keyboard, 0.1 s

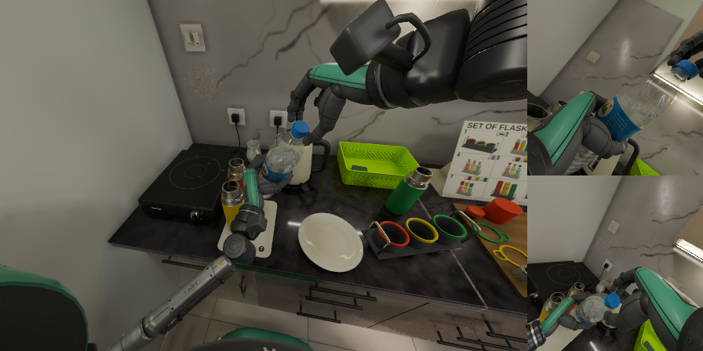R 67 145 287, -27 91 31, -28 -38 88, 39, tips 15 20 124, 23 74 125, 6 74 126, -10 40 66, -22 40 59. L 42 289 355, 76 0 65, 59 44 -68, 56, tips 15 -14 124, 20 -91 128, 3 -78 126, -12 -84 122, -28 -86 109. Base. Head 10 40. Camera 552, 0 67 74, 100 1 0

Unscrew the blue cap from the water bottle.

R> k3 e10 j3 x1 L> x15 ring 0 2 0
